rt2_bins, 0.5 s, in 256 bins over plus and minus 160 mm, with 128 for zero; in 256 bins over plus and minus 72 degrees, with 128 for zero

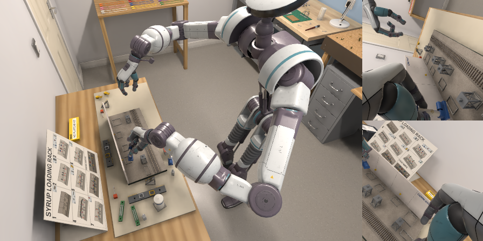R 639 -263 1083, 0 0 -100, 94 34 0, 18, tips 21 31 153, 23 85 155, 9 55 93. L 705 88 1023, 64 3 -77, -9 100 -3, 0, tips 21 -42 154, 24 -69 156, 9 -55 79. Base. Camera 686 809 1958, -21 -64 -74, -95 31 -1

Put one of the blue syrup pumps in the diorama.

0 128 128 128 128 128 128 217 128 128 128 128 128 128 128 128 128 139 110 102 129 126 142 255 128 128 128 128 128 128 128 128 128 128 128 128
